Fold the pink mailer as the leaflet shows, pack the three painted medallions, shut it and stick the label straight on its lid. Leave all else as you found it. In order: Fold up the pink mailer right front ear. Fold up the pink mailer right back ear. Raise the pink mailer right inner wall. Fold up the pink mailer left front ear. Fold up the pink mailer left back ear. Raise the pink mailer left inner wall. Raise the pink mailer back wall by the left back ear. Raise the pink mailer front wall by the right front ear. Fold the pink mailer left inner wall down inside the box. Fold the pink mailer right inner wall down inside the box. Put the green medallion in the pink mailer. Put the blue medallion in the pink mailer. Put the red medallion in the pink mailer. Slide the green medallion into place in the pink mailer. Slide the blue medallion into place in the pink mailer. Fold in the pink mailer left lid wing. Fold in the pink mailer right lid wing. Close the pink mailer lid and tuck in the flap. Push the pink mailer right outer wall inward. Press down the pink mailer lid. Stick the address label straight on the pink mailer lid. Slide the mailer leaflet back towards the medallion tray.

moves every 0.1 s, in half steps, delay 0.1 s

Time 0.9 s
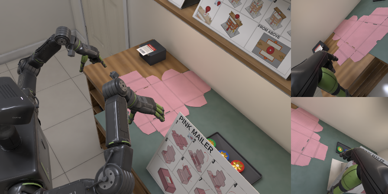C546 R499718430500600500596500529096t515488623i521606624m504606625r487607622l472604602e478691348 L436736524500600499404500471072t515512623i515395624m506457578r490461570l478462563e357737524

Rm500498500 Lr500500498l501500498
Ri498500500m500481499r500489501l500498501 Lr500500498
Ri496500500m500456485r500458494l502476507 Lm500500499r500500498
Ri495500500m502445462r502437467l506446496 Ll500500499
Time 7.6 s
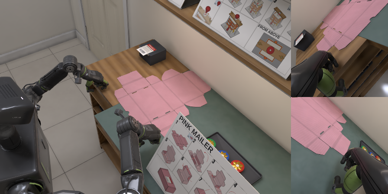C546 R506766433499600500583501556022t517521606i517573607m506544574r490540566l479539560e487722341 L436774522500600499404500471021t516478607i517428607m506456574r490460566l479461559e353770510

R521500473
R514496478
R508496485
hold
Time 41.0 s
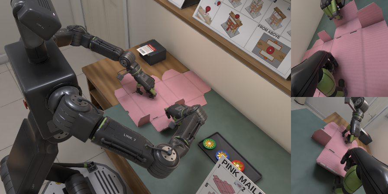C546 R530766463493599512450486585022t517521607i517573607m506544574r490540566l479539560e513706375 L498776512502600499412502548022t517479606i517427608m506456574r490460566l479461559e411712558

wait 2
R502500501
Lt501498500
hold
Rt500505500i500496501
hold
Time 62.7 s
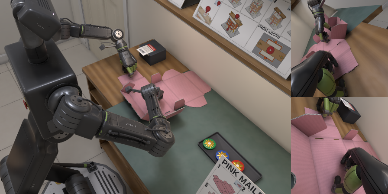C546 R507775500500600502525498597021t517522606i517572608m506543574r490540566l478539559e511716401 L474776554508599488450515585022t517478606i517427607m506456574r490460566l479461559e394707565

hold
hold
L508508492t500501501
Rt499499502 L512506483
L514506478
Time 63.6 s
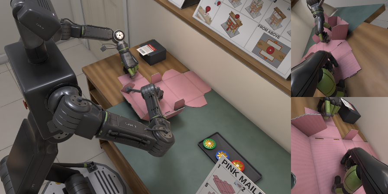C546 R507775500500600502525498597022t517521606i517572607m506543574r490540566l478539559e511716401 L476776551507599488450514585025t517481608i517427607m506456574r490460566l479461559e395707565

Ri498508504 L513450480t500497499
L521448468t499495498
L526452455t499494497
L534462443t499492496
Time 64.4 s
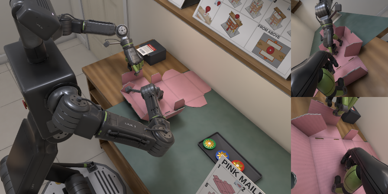C546 R507775500500600502525498597021t516522606i516573608m506543574r490540566l478539559e511716401 L483761538508599489450514585017t517473603i517427607m506456574r490460566l479461559e398702566

L486542533t499506503
Ri499507504 L493512525t499504502
L498502510t499504502
hold
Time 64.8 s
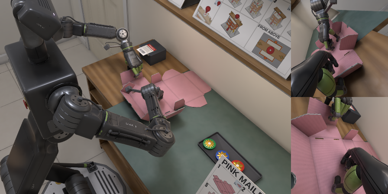C546 R507775500500600502525498597021t517522606i517573607m506543574r490540566l478539559e511716401 L482768543507599488450514585020t516477606i517427607m506456574r490460566l479461559e398705565

Lt500502501
hold
Rt499498502 Lt501495500i500504501
hold
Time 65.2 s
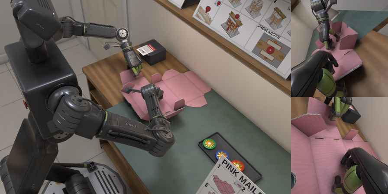C546 R507775500500600502525498597021t517522606i517573607m506543574r490540566l478539559e511716402 L482768543507599488450514585022t516479607i517427607m506456574r490460566l479461559e398705565

Lt500500499i500505500
Li501505500
Li501505500
Lt500501500i500505500
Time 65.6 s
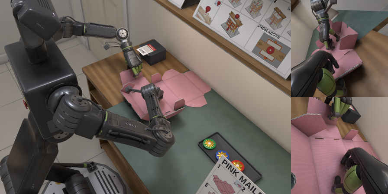C546 R507775500500600502525498597021t517521606i517572607m506543574r490540566l478539559e511716402 L482768543507599488450514585018t516478606i517434608m506456574r490460566l479461559e398705565

Li500505500
Li500505500
Li500505500
Li501505500
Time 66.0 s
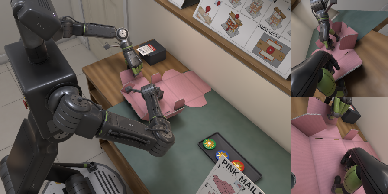C546 R507775500500600502525498597022t517521606i517572607m506543574r490540566l478539559e511716402 L482768543507599488450514585016t516479606i518440608m506456574r490460566l479461559e398705565

Li501505500
Li501505500
Li500505499
Lt500497500i500502499
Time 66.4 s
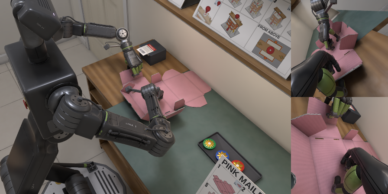C546 R507775500500600502525498597022t517521606i517572607m506543574r490540566l478539559e511716402 L482768543507599488450514585013t516479606i519446608m506456574r490460566l479461559e398705565

Lt501492499i501505497m500500498r500499498l500500499
Lt501488496i502509494m500500497r500500497l500500497
Lt501487495i502511493m500500497r500500497l501500497
Lt501491496i501507495m500500497r500500497
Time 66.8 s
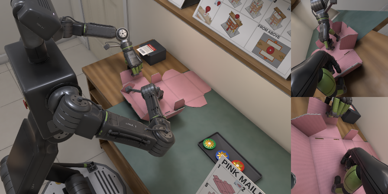C546 R507775500500600502525498597022t517521606i517572607m506543574r490540566l478539559e511716402 L482768543507599488450514585000t517469605i520453604m506456572r490460564l479461557e398705565

Lt502488496i502511494m500500497r500500497l501499498
Lm500500497l501500498
L502494496i502513493m500500497r500500497l500500498
L502484494t501489493i502513491m500500497l500500498
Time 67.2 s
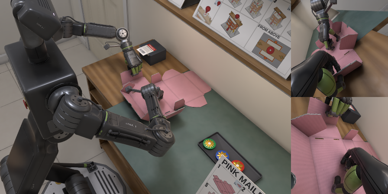C546 R507775500500600502525498597022t517521606i517572607m506543574r490540566l478539559e511716402 L481768543507599488450514586000t518467607i520452606m506456568r490459562l479460555e398705565

L506470492
L509458484i503512490m500500497r500499497l500499498e500478509
L515450476
Ri498509505 L519450467
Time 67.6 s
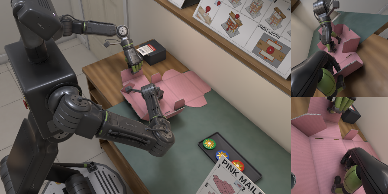C546 R507775500500600502525498597022t517521606i517572607m506543574r490540566l478539559e511716402 L483761541507599489450513586000t517467607i520453607m506456565r490458559l479460553e398701567

L524454460m500500498r500499498l500499499
L526462455
L530470450
L532478446
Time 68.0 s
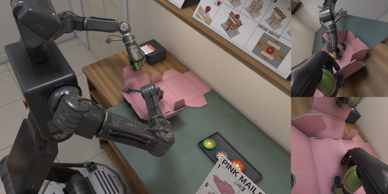C546 R507775500500600502525498597022t517521606i517572608m506543574r490540566l478539559e511716402 L487751534507599489450513586000t517467607i520453607m506454565r490457557l478459551e402699567

L526488455
L515496476
Rt499499502i498510504
L501500498
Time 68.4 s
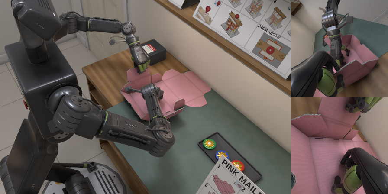C546 R507775500500600502525498597022t517521606i517572608m506543574r490540566l478539559e511716402 L491749526506599488450513586000t517467607i520453607m506454565r490457557l478459551e406699566

hold
Lt501493497i502507495m500500499
Lt500499500i500501500m500500499
Lt500502500i500498501m500501500
Lt500504500i499496501m500501500
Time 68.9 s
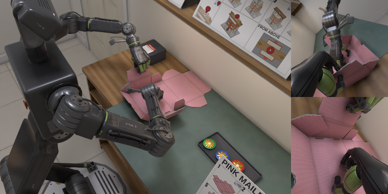C546 R507775500500600502525498597021t517521606i517573608m506543574r490540566l478539559e511716401 L491749526507599488450514586000t517468608i520453607m506453564r490457557l478459551e406699566

Lt499509499i498486501m500501502r500501502l500501502
Lt497518499i497479500m500502506r500502504
Lt498518498r500502506l500502505
Lt498513498i498488499m500503506r500500504
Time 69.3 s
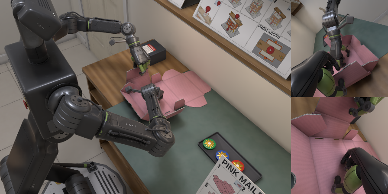C546 R507775500500600502525498597021t517522606i517573608m506543574r490540566l478539559e511716401 L491749526507599488450514586021t515481607i518436608m506455568r490458560l478460553e406699566

Lt499507498m500501505r500500503
Rt500499502 Lt500504497i500497500r500500502l501500502
L504490502501498498500t501502497i500499500
L508472506501496498500r500500502l501500502
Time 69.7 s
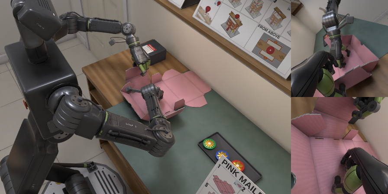C546 R507775500500600502525498597021t517522606i517573608m506543574r490540566l478539559e511716401 L492748526507599488450514585031t515489608i517428608m506457574r490459564l479461557e406699566

L509456508502494496500t501501497r500501501l500500502
L508450512502494496500t501498499r500501501e496472509
Rt500498502 L524462515505496493500t501498499r500501501
L558488517508502486500t501497499
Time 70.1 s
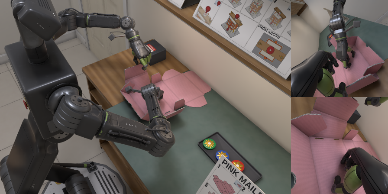C546 R507775500500600502525498597021t517522606i517573608m506543574r490540566l478539559e511716401 L495739529511599491447514584029t516486607i517428608m506457574r490459565l479461559e406694567

L578518521512504481500t501495499
L572546529512502481500t501494499
L557562535510498482500
L547570538509498484500t500497500
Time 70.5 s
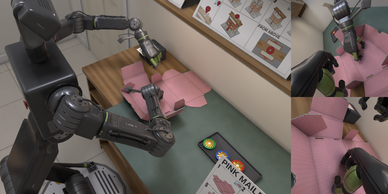C546 R507775500500600502525498597021t517522606i517573607m506543574r490540566l478539559e511716402 L510747535524597498450514585023t517480606i517427608m506457574r490460566l479461559e415699563

L537570531508498486500
L521564518e512526483
L508554508e506520487
L503546503501500498500e505518489
